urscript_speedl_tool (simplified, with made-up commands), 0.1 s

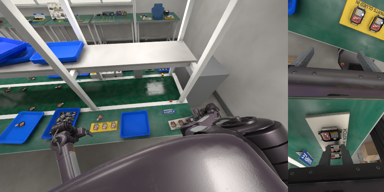R 373 782 304, -55 83 -12, 21 0 -98, 24. L -430 718 157, 0 100 0, 94 0 35, 110. Base. Camera 825, 0 81 59, 100 0 0

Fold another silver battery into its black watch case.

right: speedl(in_tool([0.005, 0.005, 0.034, 0.00, 0.00, 0.00]), a=5)
right: rq_move(199)
left: speedl(in_tool([0.000, 0.000, 0.000, 0.00, 0.00, 0.00]), a=5)
left: rq_move(0)
set_base([0.000, 0.000, 0.00])
